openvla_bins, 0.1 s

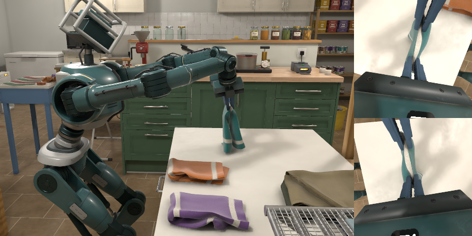R 215 -46 1302, 18 75 63, 98 -18 -6, 7. L 216 -74 1387, 18 98 -4, -98 18 7, 8. Base. Camera 1312, 0 -96 -28

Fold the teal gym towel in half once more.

123 130 129 128 128 127 12 123 130 129 129 128 127 13 128 128 128
